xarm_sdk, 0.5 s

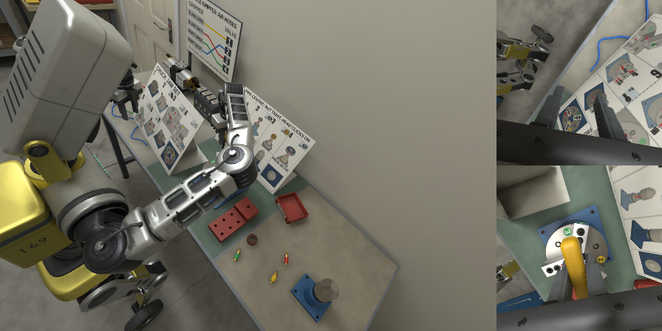R 515 -38 219, 0 0 -100, 98 -20 0, 18. L 310 270 212, 0 0 -100, 94 35 0, 43. Base. Camera 54 -445 820, 57 33 -75, 69 -69 21
right.set_servo_cartesian([514.5, -37.6, 218.7, 180.0, 0.0, 78.4])
right.set_gripper_position(135)
left.set_servo_cartesian([309.5, 269.8, 212.1, 179.9, -0.2, 110.7])
left.set_gripper_position(331)
base.move(0.0, 0.0, 0.0)

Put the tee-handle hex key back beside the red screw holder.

right.set_servo_cartesian([502.5, -65.4, 250.8, 179.9, 0.0, 101.8])
right.set_gripper_position(3)
left.set_servo_cartesian([309.3, 269.9, 212.2, 179.9, -0.2, 110.7])
base.move(0.1, 0.0, 0.0)
